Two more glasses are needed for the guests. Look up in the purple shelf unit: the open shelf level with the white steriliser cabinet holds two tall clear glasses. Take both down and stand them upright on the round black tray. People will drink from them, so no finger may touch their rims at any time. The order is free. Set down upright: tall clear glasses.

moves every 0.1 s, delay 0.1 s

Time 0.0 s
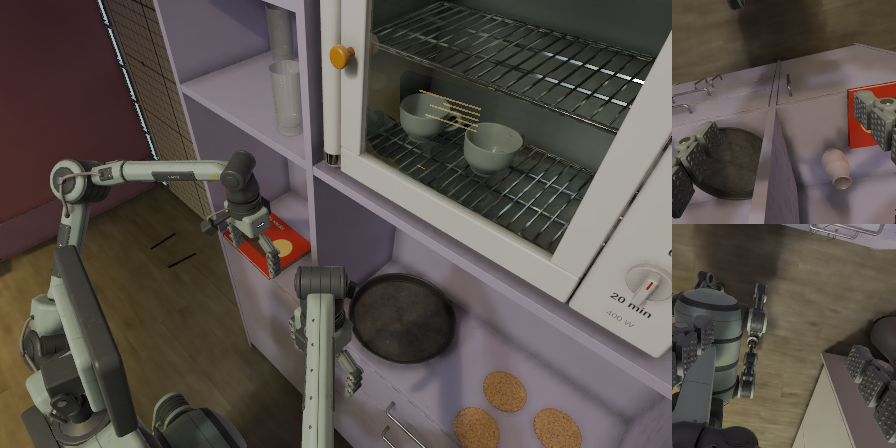C544 R496684348500600500571500429116e492648267 L457682411500600500429500571116e374637423

hold
R500497500 L500497500
R500491500e500491500 L500490500e500491500
R500483500e500482500 L500482500e500482500
R500477500e500478500 L500477500e500478500
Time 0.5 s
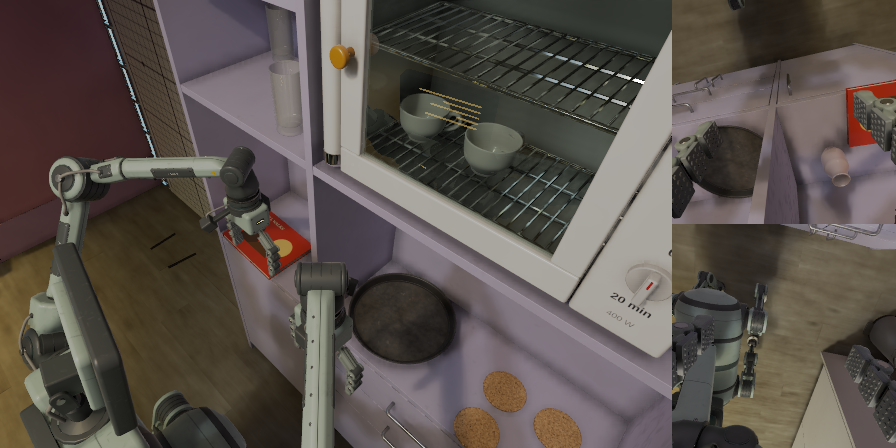C544 R496681348500600500571500429116e492647267 L457679411500600500429500571116e375635423

R500475500e499478501 L500476500e501479499
R500477500e500479501 L500478500e501480499
R500482500e500481500 L500482500e500480500
R500489500e501483498 L500489500e499482502
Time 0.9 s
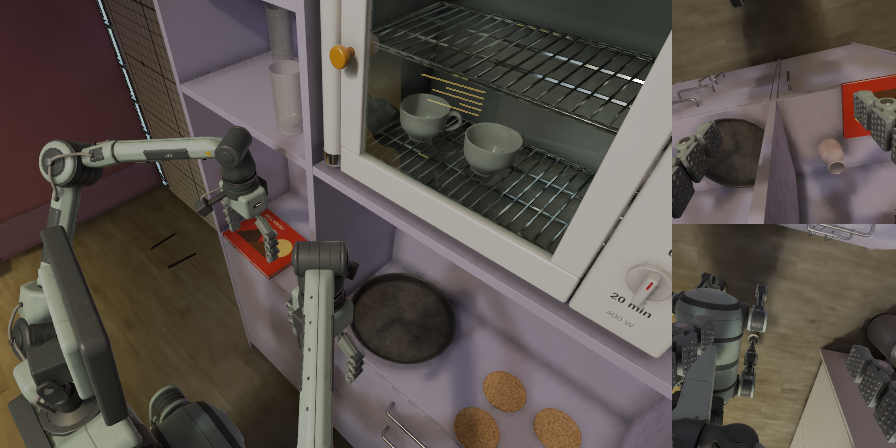C544 R496670348500600500571500429116e492637267 L457669411500600500429500571116e375626422

L500496500
hold
hold
hold
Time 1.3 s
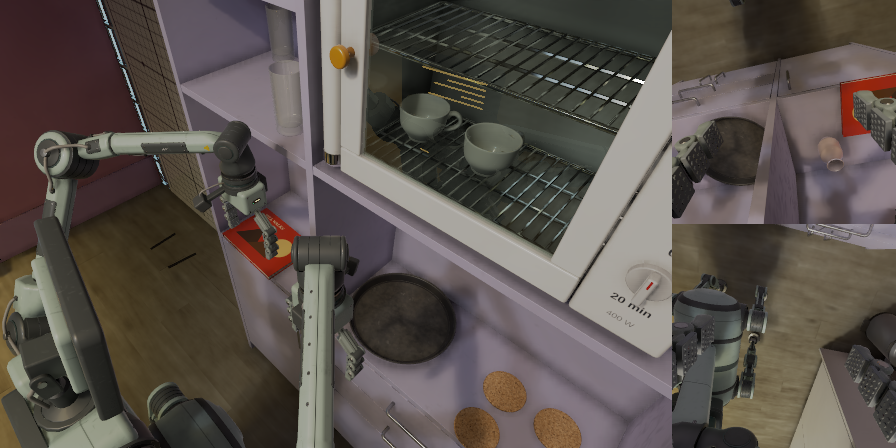C544 R496668348500600500571500429116e492633266 L457667411500600500429500570116e374621423

hold
L500500500500477500500
L500500500500454500500e496488485
L500499499500447500500
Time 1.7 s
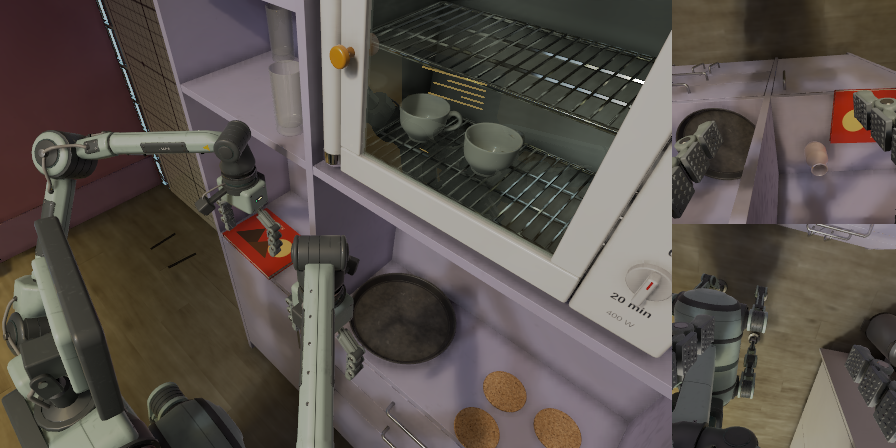C544 R496668348500600500571500429116e492633267 L457667411500600500414500551116e374621422

L500499500500446500500
L500500501500446500500e498495493
L500499500500450499500e497499499
L498496500502465494500e488498502
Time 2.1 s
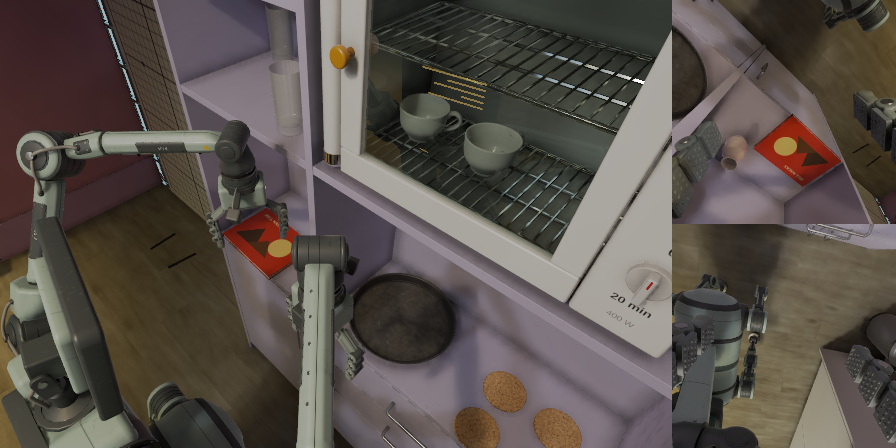C544 R496668348500600500571500429116e492633267 L457667411500600500404500471116e373616416

L497492500505480489500e478500507
L496489500504487487500e475504512
L497489500503489486500e474504511
L497488501502489486500e474505512
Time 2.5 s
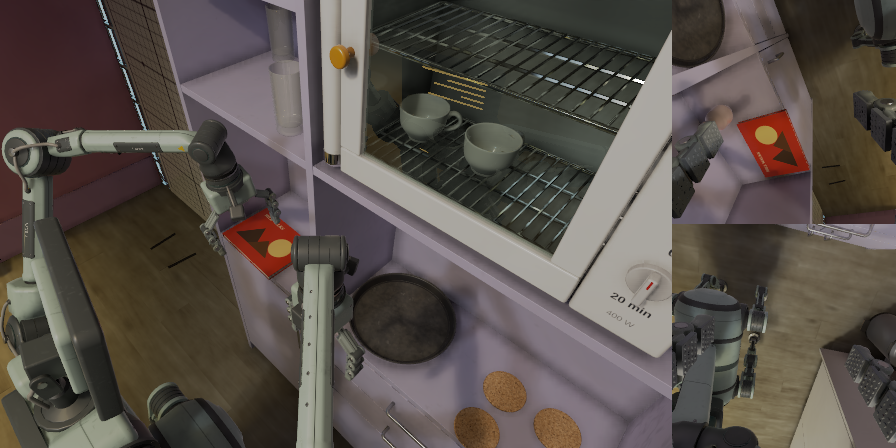C544 R496668348500600500571500429116e492633267 L456663411516598507420517442116e365616419

L497487500500488486500e475507512
L497486501498488485500e477510513
L497485502497489485500e477510513
L497483502496489486500e480511513
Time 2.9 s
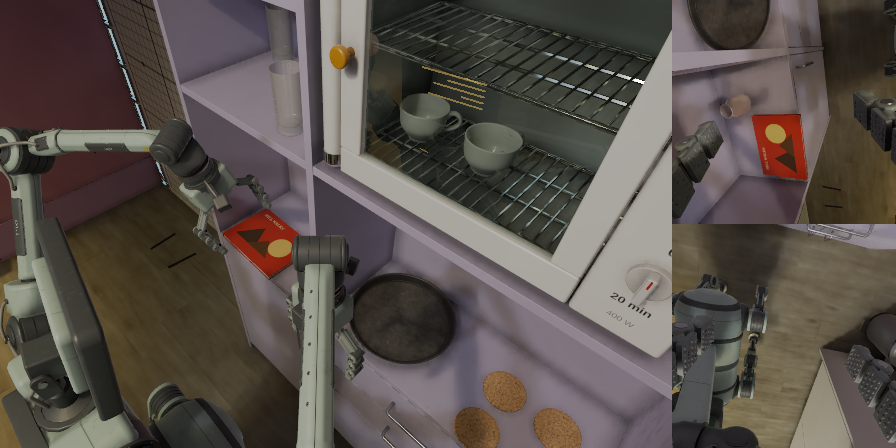C544 R496668348500600500571500429116e492633267 L455657411536592512439533429116e354619424

L497481502495489486500e481512512
L497480504495489486500e483513512
L496476505495489486478e485511510
L496471507495488487500e489509508
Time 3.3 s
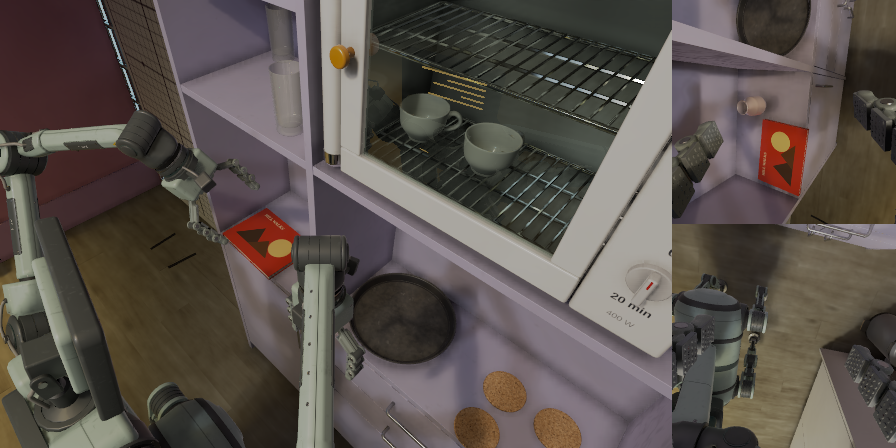C544 R496668348500600500571500429116e492633267 L453648412554583514460539417116e345624429

L496466508495487488500e491504503
L497464511495487488500e493501499
L498464513496486488500e496502500
L500467514496487487500e496501500
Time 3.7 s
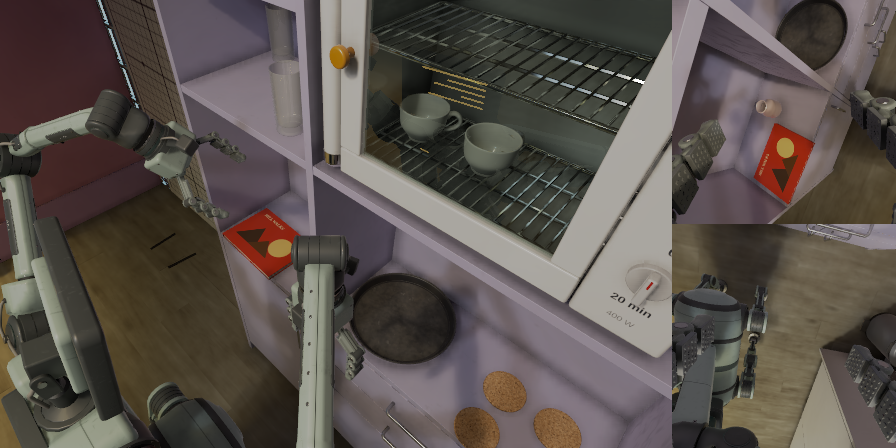C544 R496668348500600500571500429116e492633267 L452633417565573520486538408108e341627431

L502470515496488486500e497503503
L503472516495489486500e499506506
R500500500 L504476516494490485500e497506505
L505479517494491485500
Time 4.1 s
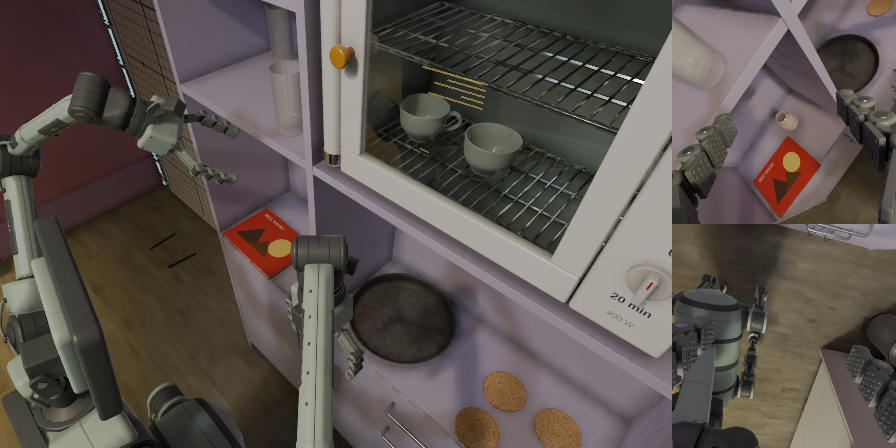C544 R496668348500600500571500429116e492633267 L453620424575560527510530405094e340628432

L506481517493492484500
L507483519492492484500
L509484520493493484500
L511484523494494484500
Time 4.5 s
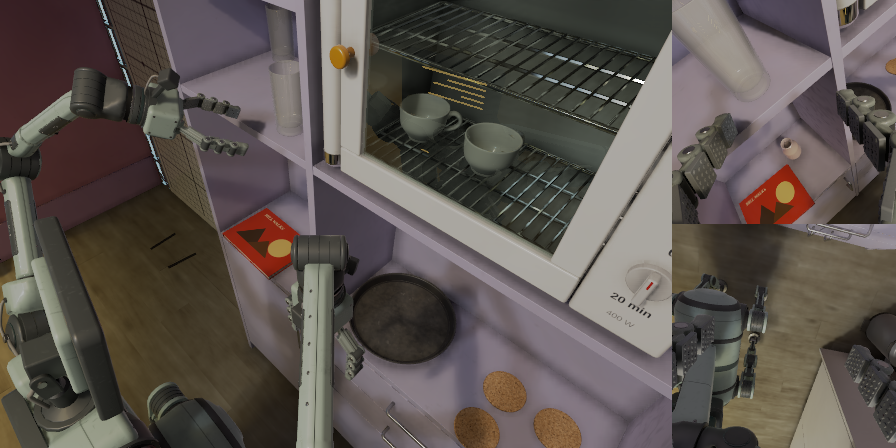C544 R496668348500600500571500429116e492633267 L456611432584544532528515405094e337631434

L512486526495494484500
L514490529497494486500
L513493527499495489500e501504504
L508496516
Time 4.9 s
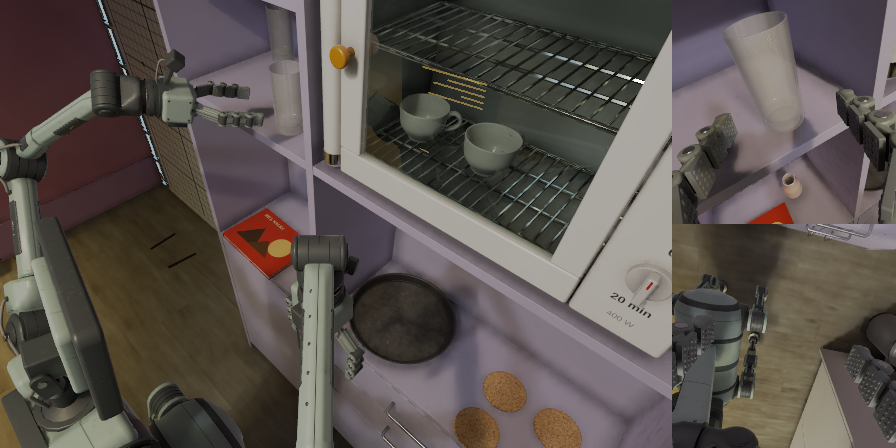C544 R496668348500600500571500429116e492633267 L461606444589527537538501408094e337635437

hold
hold
hold
L515501505500498499490
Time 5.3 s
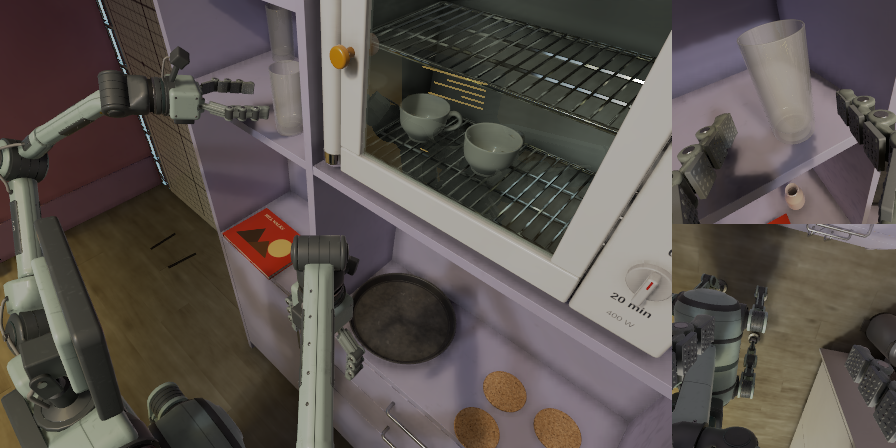C544 R496668348500600500571500429116e492632266 L463605446589525538540500408094e337635437

L529502510501497499500
L532504512501498500500
L527505512500499500500
L519504510
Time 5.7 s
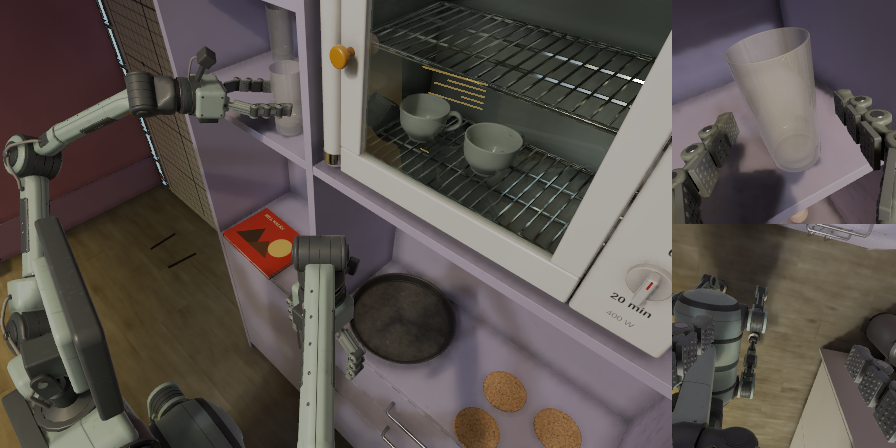C544 R496668348500600500571500429116e492632267 L474606450588524541542500409086e345633437

L513503507
L507501502
hold
L500500500
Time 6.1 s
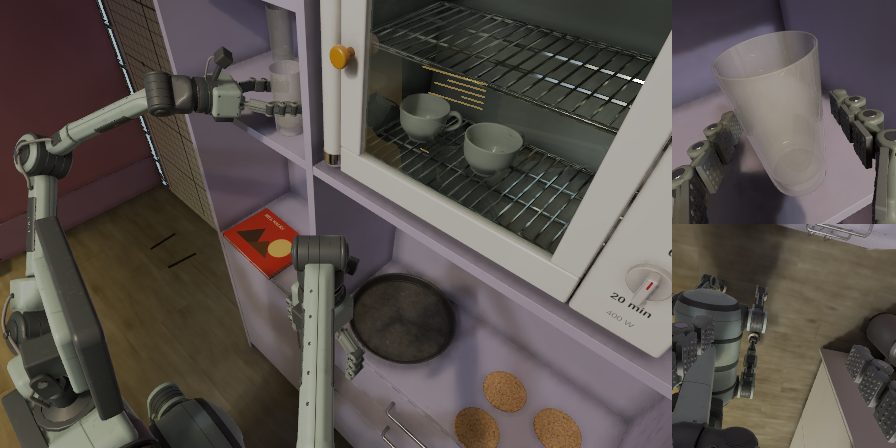C544 R496668348500600500571500429116e492632267 L479607453588524541542500409084e350633438

L500500500500500500460
L500501500500500500460
L500500500500500500460
hold
L500500500500500500460
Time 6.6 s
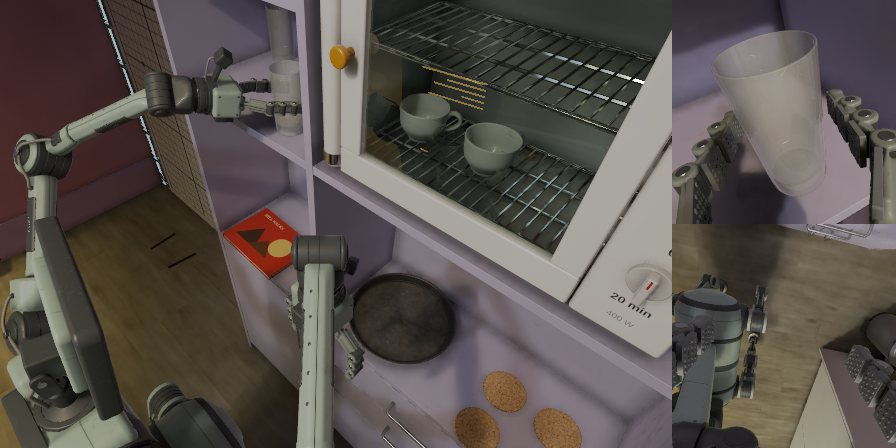C544 R496668348500600500571500429116e492632267 L479607453588524541542500409074e350633438

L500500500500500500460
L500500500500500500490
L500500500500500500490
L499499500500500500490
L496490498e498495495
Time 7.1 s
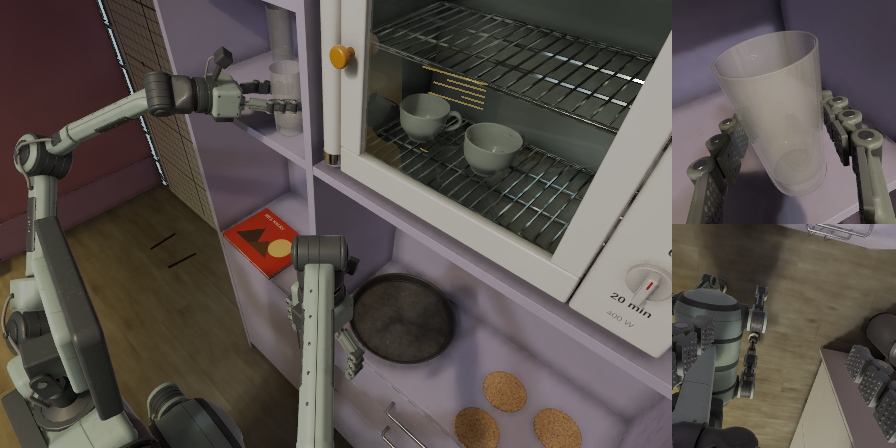C544 R496668348500600500571500429116e492632267 L479607453588524541542500409062e350633438

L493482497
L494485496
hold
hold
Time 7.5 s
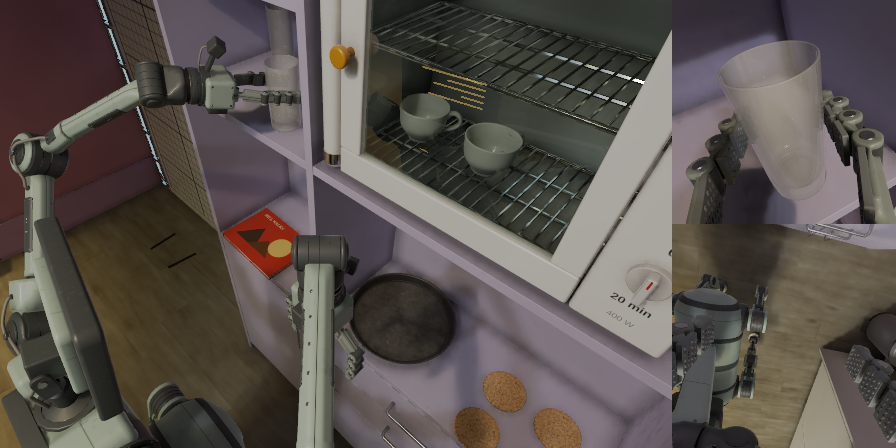C544 R496668348500600500571500429116e492633267 L477602452588524541542500409063e350631436

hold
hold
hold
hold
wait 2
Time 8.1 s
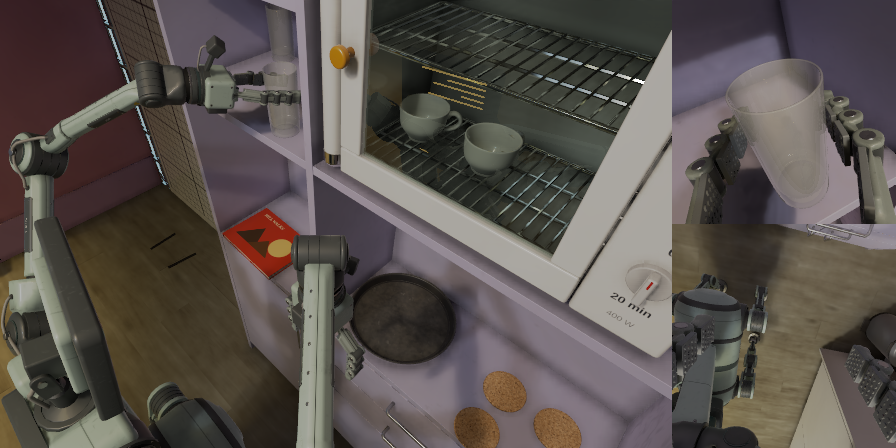C544 R496668348500600500571500429116e492633267 L477602452588524541542500409063e350631436

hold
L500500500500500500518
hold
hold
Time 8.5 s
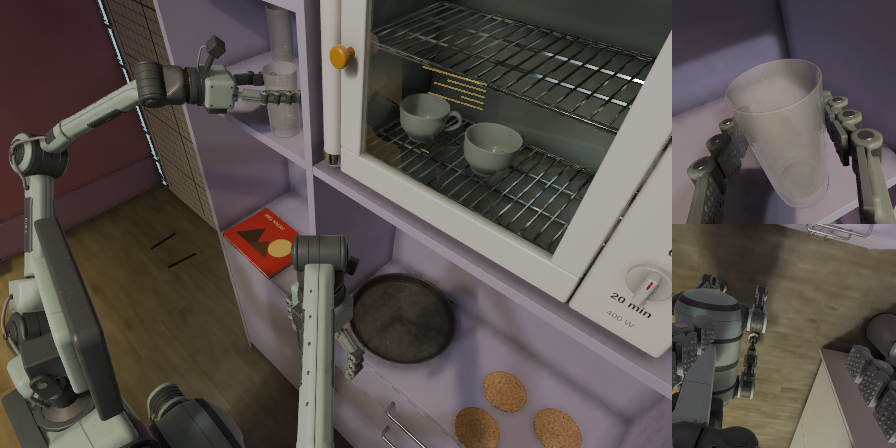C544 R496668348500600500571500429116e492633267 L477602452588524541542500409062e350631436

hold
hold
hold
L500502500
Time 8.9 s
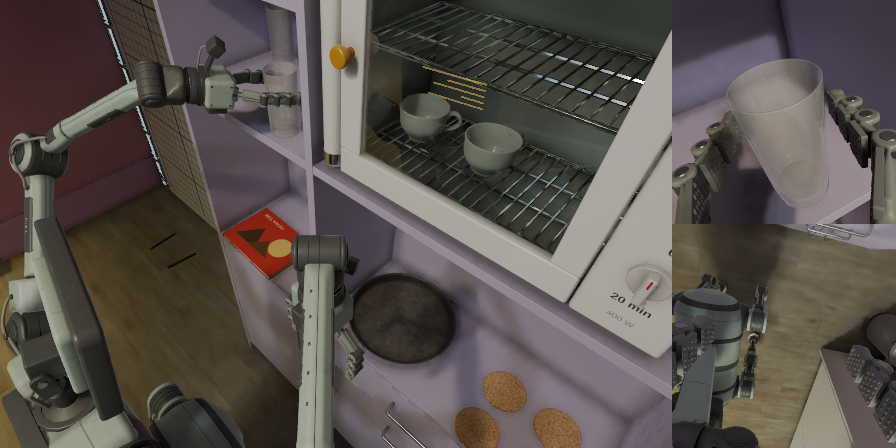C544 R496668348500600500571500429116e492633267 L477602452588524541542500409080e350631436

L501512500
L501522500
L500517500
hold
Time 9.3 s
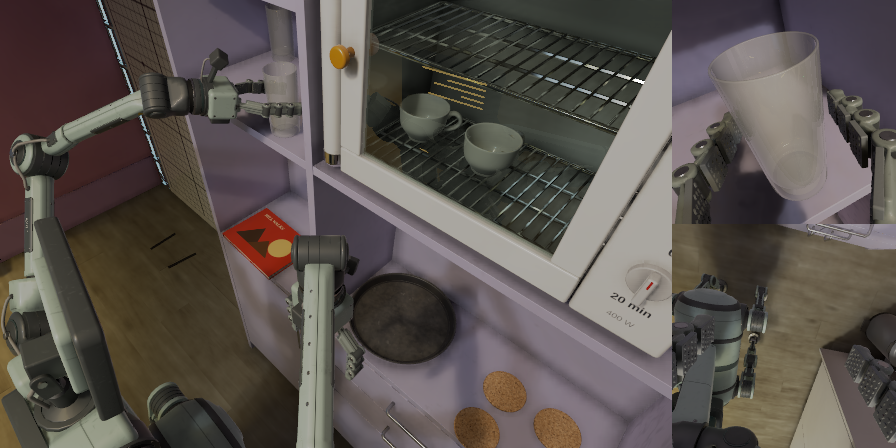C544 R496668348500600500571500429116e492633267 L477609452588524541543500409080e349632437

hold
L500500500500500500460
L500500500500500500460
L500500500500500500460
hold
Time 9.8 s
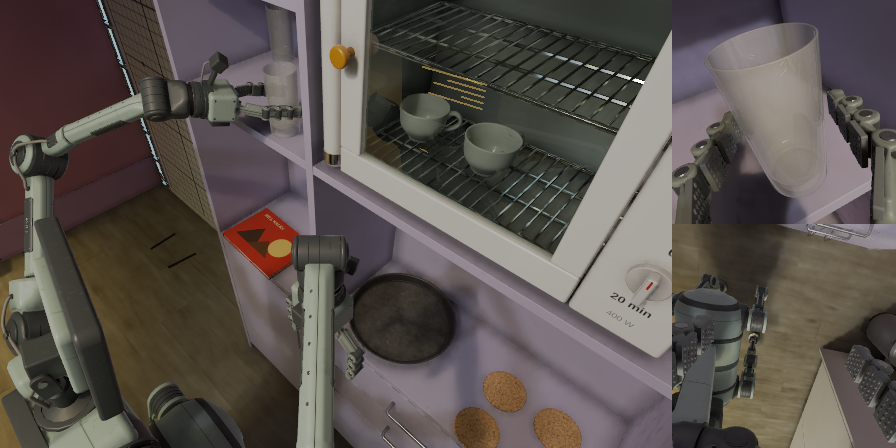C544 R496668348500600500571500429116e492633267 L477609452588524541542500409080e348633438

L500500500500500500460
L500500500500500500460
L500500500500500500490
L500500500500500500490
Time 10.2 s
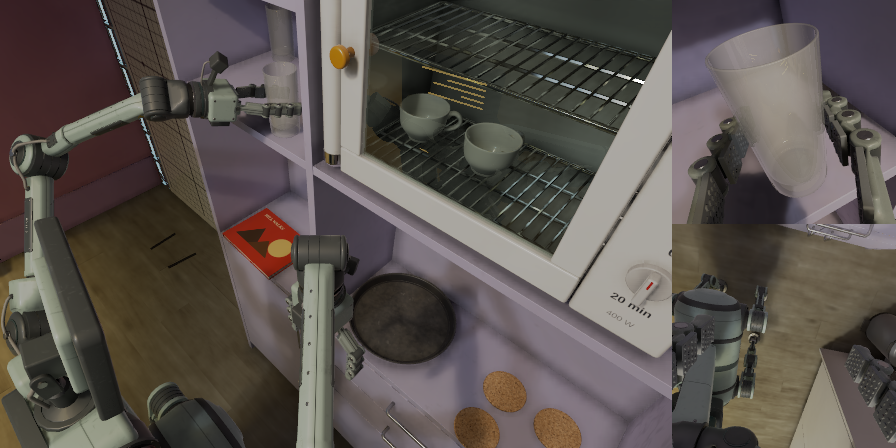C544 R496668348500600500571500429116e492633267 L477609452588524541542500409061e348633438

L500499500500500500490
L497491499
L494483497
L495485496
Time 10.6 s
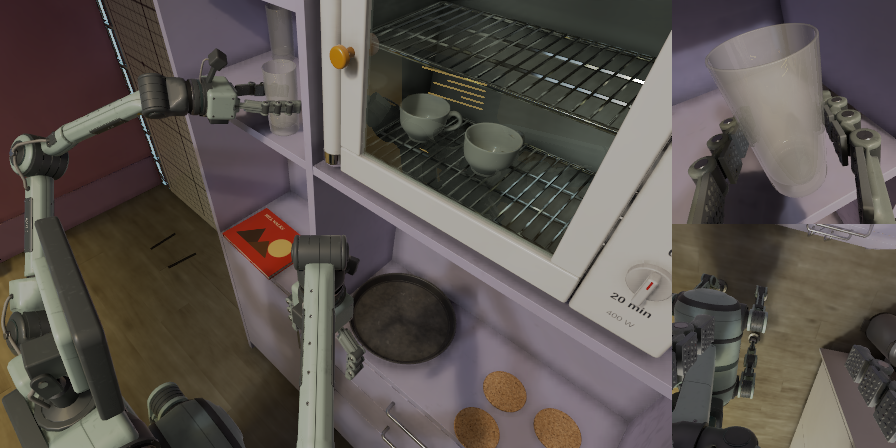C544 R496668348500600500571500429116e492633267 L476606452588524541543500409061e348633437

L498493498
hold
hold
hold
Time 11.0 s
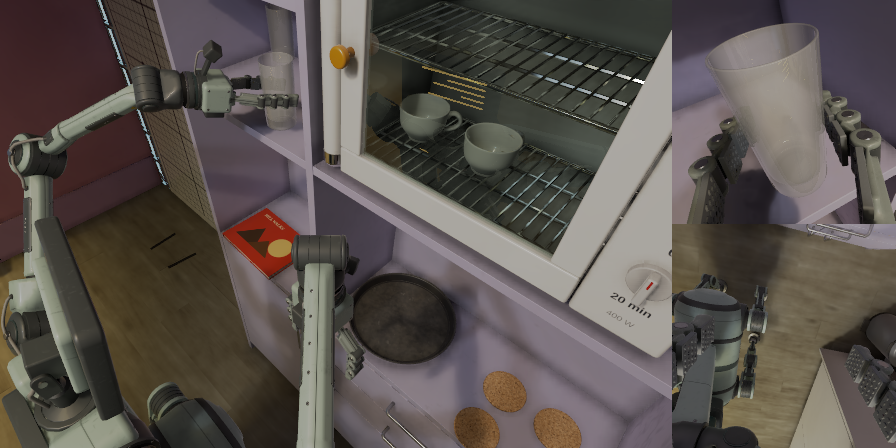C544 R496668348500600500571500429116e492633267 L475604451588524541542500409061e348632437

hold
hold
L494494483
L488490465e492488488
L485491453e489486485
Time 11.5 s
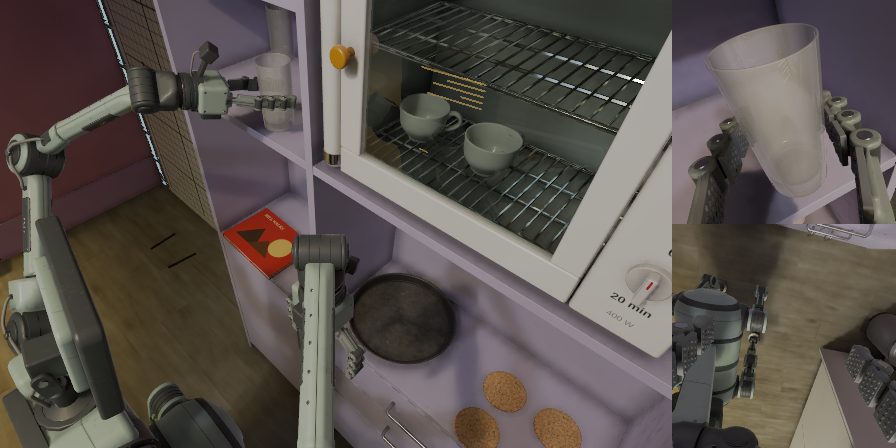C544 R496668348500600500571500429116e492633267 L474602446588523541542500409061e348631436

L485500451e490488487
L489517455e489493491
L492531461
L496542470
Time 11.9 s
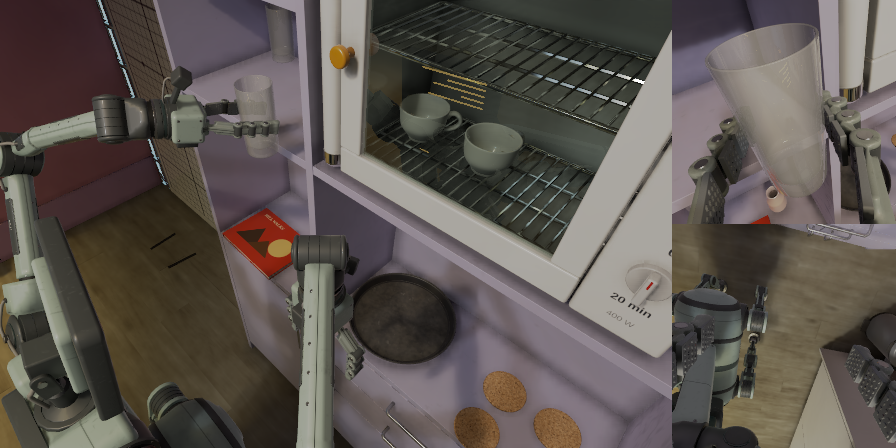C544 R496668348500600500571500429116e492633267 L468606425588523542543500410061e343626430

L501549479
L506553484e502503504
L508552484e507501502
L510551483500499501500e515499502
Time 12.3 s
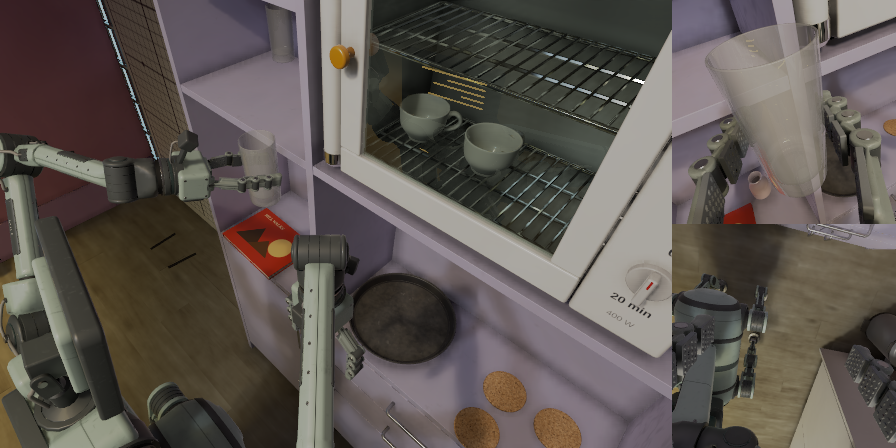C544 R496668348500600500571500429116e492633267 L469628416588523541543500410061e341627432

L512551484e523497501
L514550485500498501500e529496500
L515549485e536497498
L517549485500498501500e541498497
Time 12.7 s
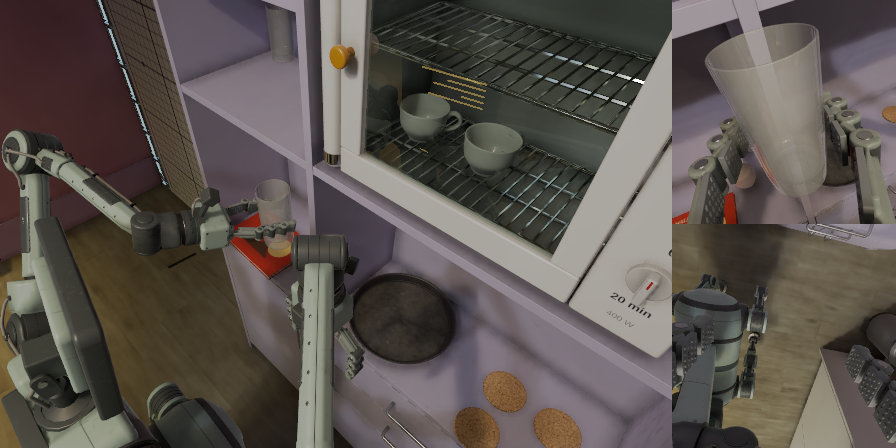C544 R496668348500600500571500429116e492633267 L474651409587523544545500411061e351626432

L518549485499498500500e547500495
L519549485499497500500e551503493
L520548486500497501500e553507490
L523547488500497501500e554511490
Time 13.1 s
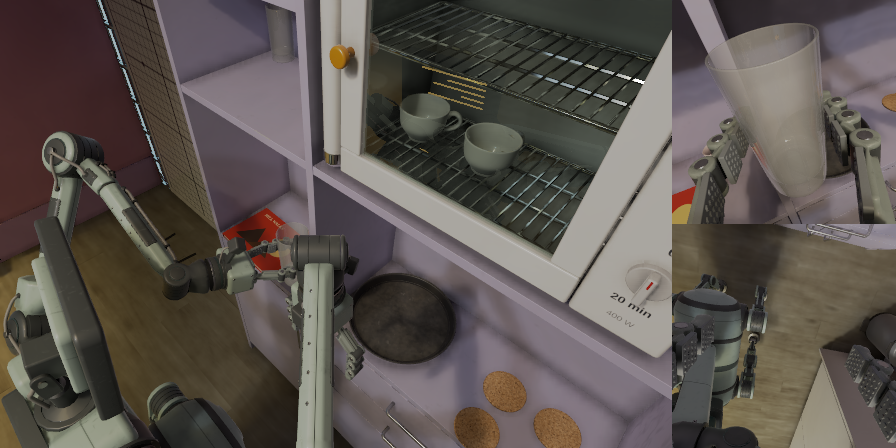C544 R496668348500600500571500429116e492633267 L483673402585524547549500413061e372627430

L525546491500498500500e553516490
L529544496500498500500e549521491
L533542501500498500500e544525492
L536539505500498500500e538527493
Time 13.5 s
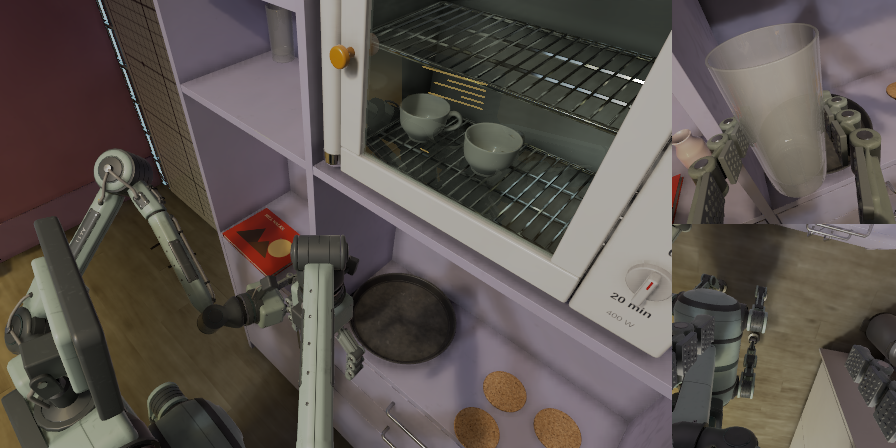C544 R496668348500600500571500429116e492632267 L495694399583523551552500415061e396634425

L538536509500498500500e533528494
L539533513e528528496
L541530516500499501500e524527496
L542527520e521528496
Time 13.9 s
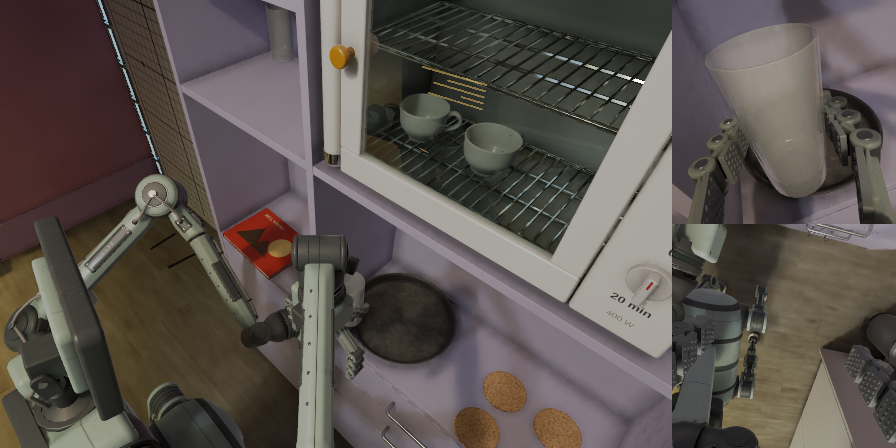C544 R496668348500600500571500429116e492633267 L513710404582523553555500416061e412647422

L543525522500499500500e519528496
L542522523e518527495
L542520524e517528494
L542518525499500500500e515528493
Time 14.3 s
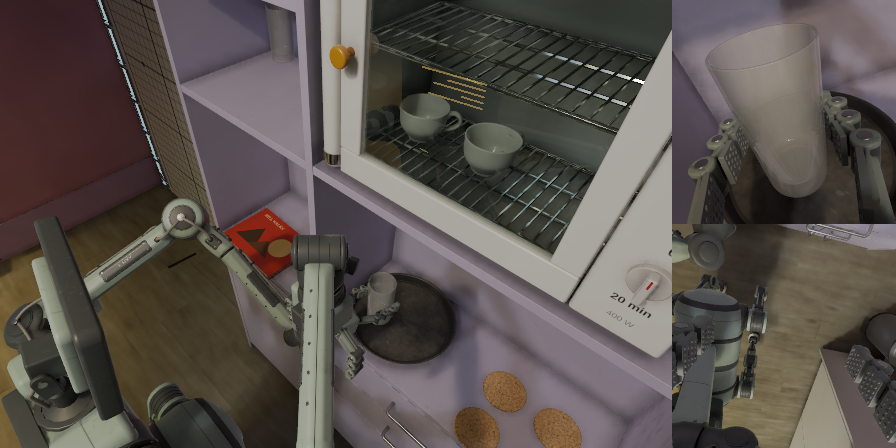C544 R496668348500600500571500429116e492632267 L533721413581523555556500417061e422660419

L540516526e515528491
L537513525500499501500e514527489
L534511524e513526487
L530508521
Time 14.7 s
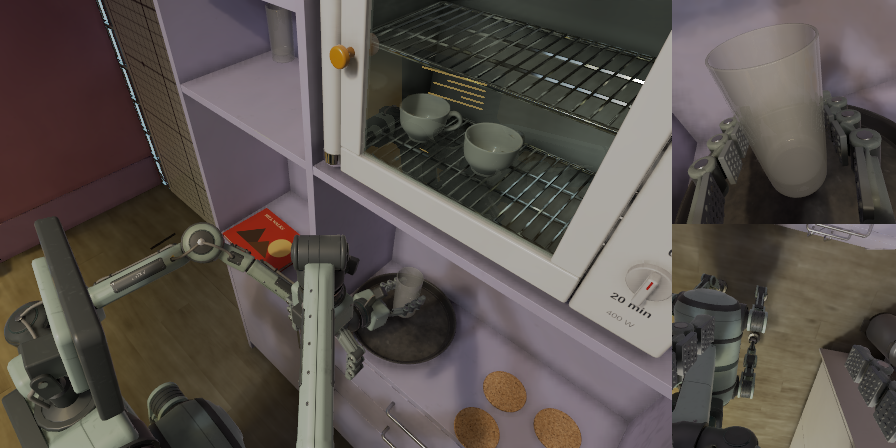C544 R496668348500600500571500429116e492633267 L551729423580524556557500418061e429673414

L523505517
L512502510
hold
hold
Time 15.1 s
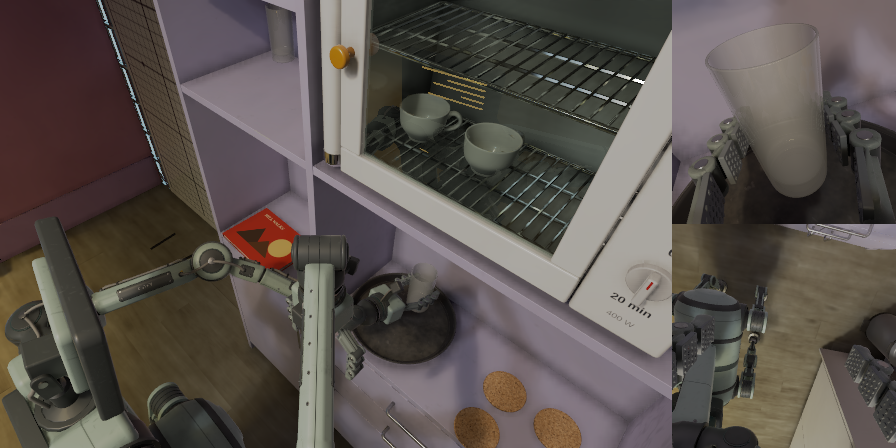C544 R496668348500600500571500429116e492633267 L559732429580524555557500418061e434682409

hold
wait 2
L500498501
L500498502
L500499501
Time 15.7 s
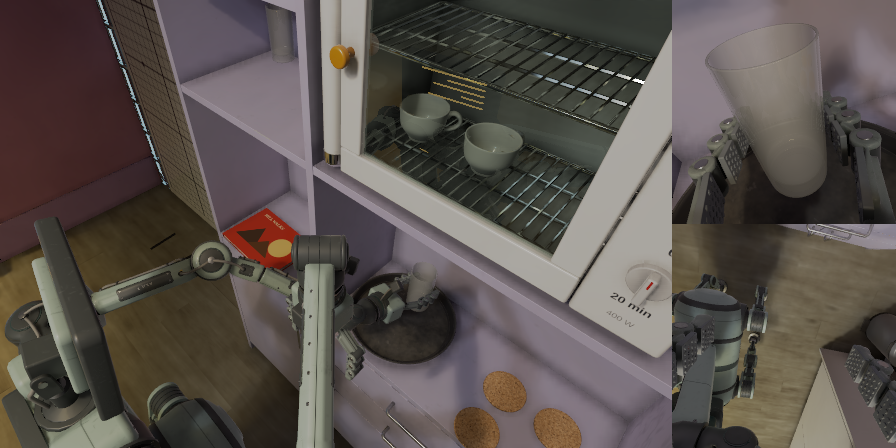C544 R496668348500600500571500429116e492633267 L559731429580524555557500418061e433682409

hold
hold
L500509500500500499500
L500518500
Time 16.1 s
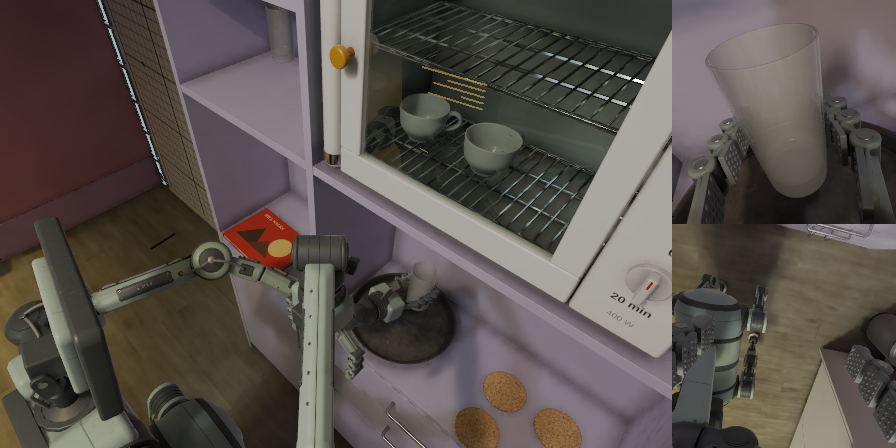C544 R496668348500600500571500429116e492633267 L559731429580524555557500418061e433682409

L500517500
L500510500500500500529
L499504500
L499502500
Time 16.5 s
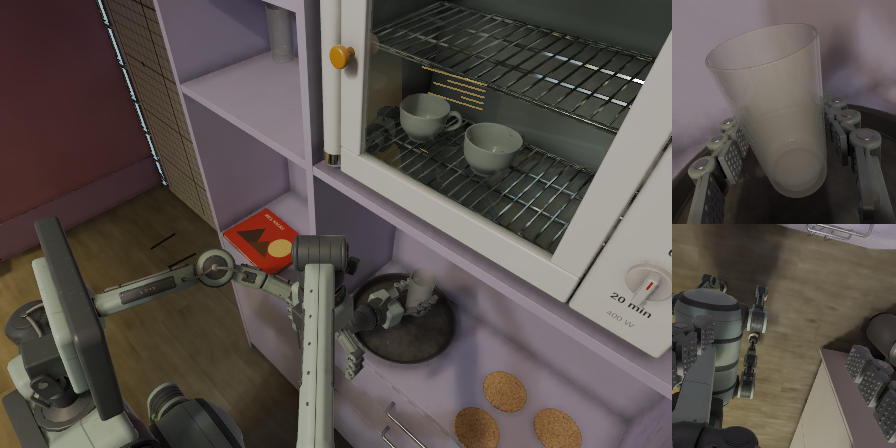C544 R496668348500600500571500429116e492633267 L559738429580523555557500418061e434687408

hold
hold
hold
hold
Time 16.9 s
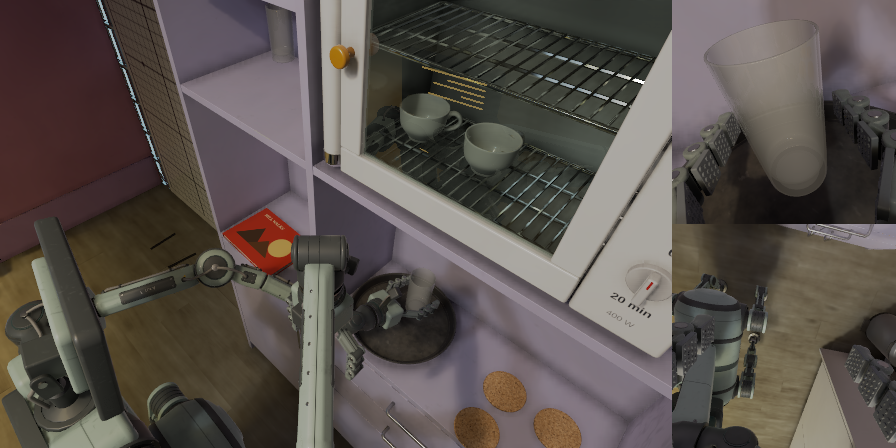C544 R496668348500600500571500429116e492633267 L559738429580523555557500418090e434687409

hold
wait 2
L487497491
L472493481e491472514
L465488475
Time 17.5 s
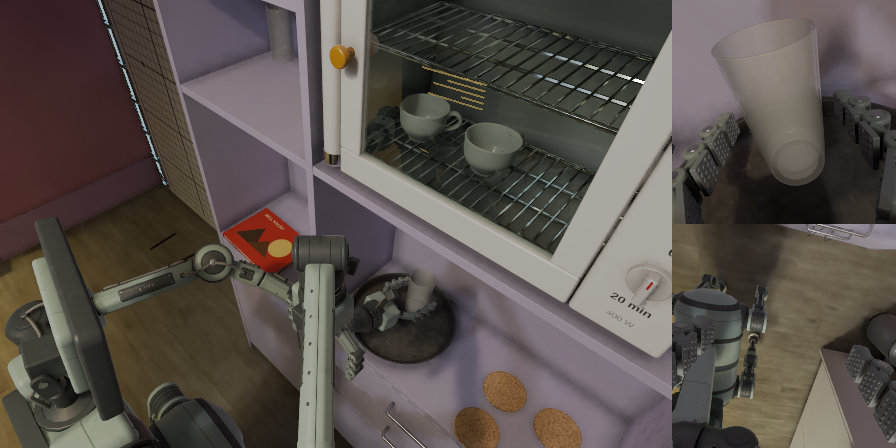C544 R496668348500600500571500429116e492633267 L555737427580523555557500418090e433685410

L462486474
L460484473e488471511
L459481473e488470507
L459479471500499500500e489471504
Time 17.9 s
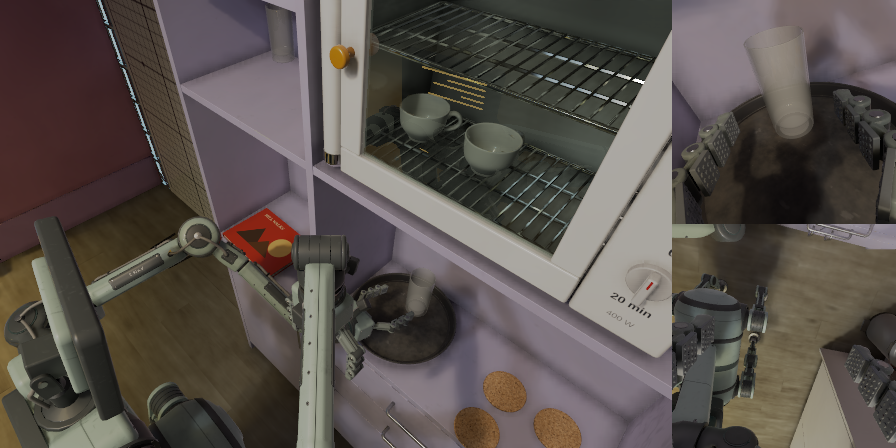C544 R496668348500600500571500429116e492633267 L537731415580523555557500418090e427671417

L458479472500499500490e489473502
L459476474e488474502
L459474476e487474501
L459469481501498500500e484472502
